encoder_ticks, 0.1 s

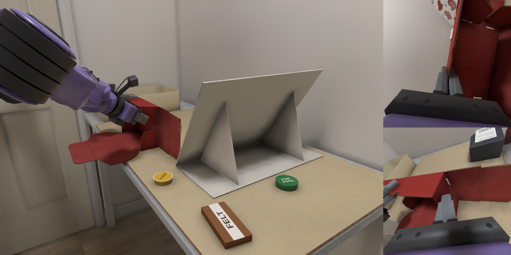R joints 44 53 92 120 -25 50 80, 482 -79 884, 75 40 -53, 33 -91 -24, 0. L joints 22 48 110 114 -66 48 0, 508 85 919, 91 -37 -16, -17 0 -99, 7. Torso joints 826. Base. Camera 220 -837 1112, 48 82 -31, 86 -51 -2
2548,2649,3097,3411,1767,2622,2963,0,2300,2595,3303,3347,1299,2591,2047,7,826,0,0,2048

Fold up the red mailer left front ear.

2559,2587,3089,3394,1764,2673,2938,0,2300,2592,3302,3342,1303,2592,2044,0,826,0,0,2048
